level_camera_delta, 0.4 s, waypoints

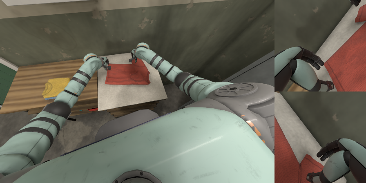R -15 557 540, -3 100 8, -35 -9 93, 40, tips 13 13 104, 18 66 105, 3 66 105. L -222 557 464, 0 100 9, 0 9 -100, 40, tips 13 -13 105, 18 -66 106, 4 -65 105. Base. Head -20 63. Camera 624, 1 91 42, 100 -1 0

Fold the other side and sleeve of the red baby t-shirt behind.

R500498500500500500501t500500500i500500500m500499499 L500498500500500500499t500500500i500500500m500500500
